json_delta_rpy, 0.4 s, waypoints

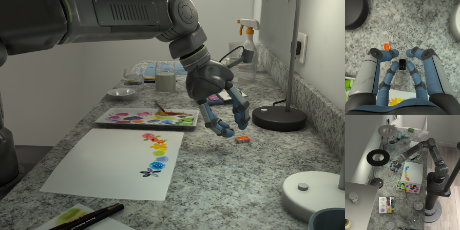R 566 51 61, 50 5 -87, -53 -77 -35, 29, tips 0 -22 146, 22 0 146, 0 23 147, -23 0 147. Camera 502 -658 322, -8 94 -32, 100 9 -1

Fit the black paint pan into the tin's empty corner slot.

{"arm": {"position": {"x": -20.7, "y": 155.8, "z": 22.4}, "rotation": {"roll": -1.3, "pitch": -0.1, "yaw": 2.6}, "grip": 0.18, "thumb": {"thumb_x": 0.0, "thumb_y": 0.7, "thumb_z": 0.2}, "index": {"index_x": 0.4, "index_y": 0.0, "index_z": 0.1}, "middle": {"middle_x": -1.6, "middle_y": -1.9, "middle_z": -0.9}, "ring": {"ring_x": 2.1, "ring_y": 1.4, "ring_z": -1.1}}}
